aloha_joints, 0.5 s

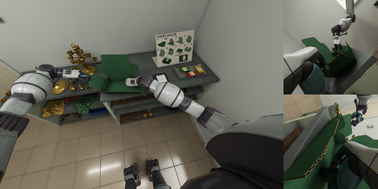R joints 39 32 -44 103 24 -41 -38, 729 -74 33, 69 -16 -71, 27 96 5, 0, tips 20 47 132, 29 65 135, 9 55 79. L joints 69 38 -52 46 128 -84 -112, 789 296 89, 15 -50 -85, 17 86 -48, 19, tips 24 -31 133, 26 -86 135, 8 -54 93. Torso joints 529. Base. Camera 144 -17 693, 54 -13 -83, -24 -97 0
[1.202, 0.661, -0.907, 0.803, 2.238, -1.464, -1.959, 0.16, 0.024, -0.031, 0.133, 0.026, -0.086, 0.135, 0.008, -0.054, 0.093, 0.687, 0.566, -0.768, 1.799, 0.425, -0.718, -0.665, 0.00, 0.020, 0.047, 0.132, 0.029, 0.065, 0.135, 0.009, 0.055, 0.079, 0.529, 0.000, 0.000, 0.000]

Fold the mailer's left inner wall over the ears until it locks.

[1.126, 0.631, -0.876, 0.886, 2.291, -1.398, -1.935, 0.16, 0.024, -0.031, 0.133, 0.026, -0.086, 0.135, 0.008, -0.054, 0.093, 0.688, 0.562, -0.777, 1.785, 0.426, -0.712, -0.673, 0.00, 0.026, 0.063, 0.124, 0.031, 0.048, 0.124, 0.009, 0.055, 0.079, 0.528, 0.000, 0.000, 0.001]
